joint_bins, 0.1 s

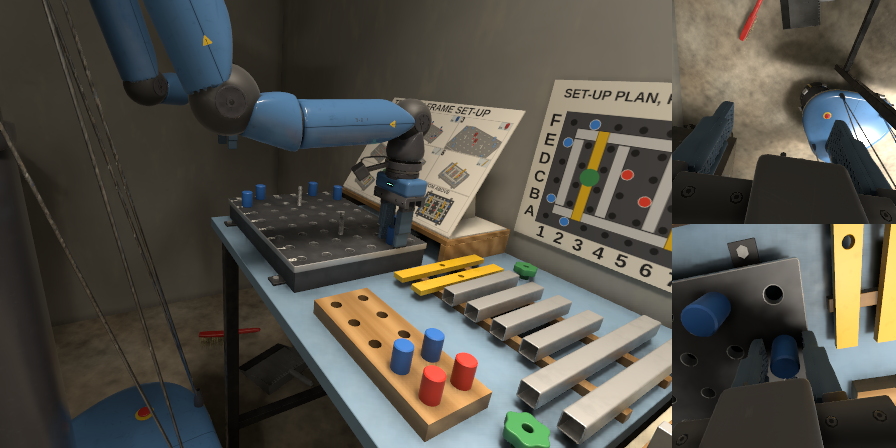R joints 9 15 80 0 -94 -6, 522 -283 68, 0 0 -100, -5 -100 0, 36. L joints 35 13 94 0 -107 -35, 433 464 132, 0 0 -100, 0 -100 0, 94. Torso joints 832. Base. Camera 35 -772 331, 54 77 -34, 83 -55 9

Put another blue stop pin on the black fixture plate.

129 127 139 128 118 127 97 128 128 128 128 128 128 255 128 128 128 128
